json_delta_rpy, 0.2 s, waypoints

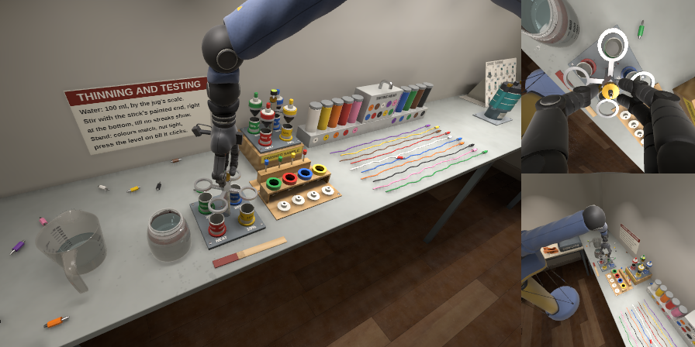R 761 -316 192, 1 0 -100, 58 -81 1, 32, tips 0 -28 177, 15 26 178, -15 27 178. Base. Camera 280 45 695, 53 -57 -63, -69 -72 7

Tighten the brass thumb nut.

{"arm": {"position": {"x": -0.3, "y": -2.4, "z": -0.1}, "rotation": {"roll": 0.0, "pitch": 0.0, "yaw": 2.8}, "thumb": {"thumb_x": 0.0, "thumb_y": 0.0, "thumb_z": 0.1}, "index": {"index_x": 0.0, "index_y": 0.1, "index_z": -0.1}, "middle": {"middle_x": 0.0, "middle_y": 0.1, "middle_z": 0.2}}, "base": {"forward": -0.1, "left": 0.2, "turn_left": 0.0}}
